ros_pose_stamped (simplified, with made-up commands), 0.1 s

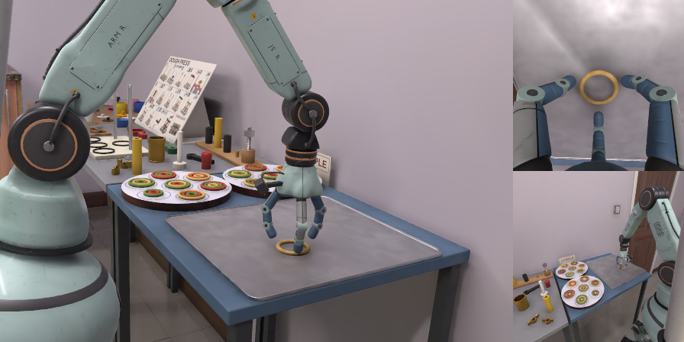R 377 -157 32, 0 0 -100, 56 83 0, 76, tips 0 -46 147, 40 23 147, -40 23 146. Base. Camera -294 -832 419, 62 74 -26, 78 -63 5
pose: {position: {x: 0.3768, y: -0.1569, z: 0.0321}, orientation: {x: -0.293, y: -0.956, z: -0.001, w: 0.002}}
gripper: {position: 0.0757}
thumb: {thumb_x: 0.0000, thumb_y: -0.0455, thumb_z: 0.1465}
index: {index_x: 0.0398, index_y: 0.0228, index_z: 0.1468}
middle: {middle_x: -0.0398, middle_y: 0.0232, middle_z: 0.1462}
base: {forward: 0.0000, left: 0.0000, turn_left: 0.000}

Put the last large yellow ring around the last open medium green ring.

pose: {position: {x: 0.3768, y: -0.1569, z: 0.0211}, orientation: {x: -0.293, y: -0.956, z: -0.001, w: 0.002}}
gripper: {position: 0.0760}
thumb: {thumb_x: 0.0000, thumb_y: -0.0458, thumb_z: 0.1466}
index: {index_x: 0.0401, index_y: 0.0229, index_z: 0.1469}
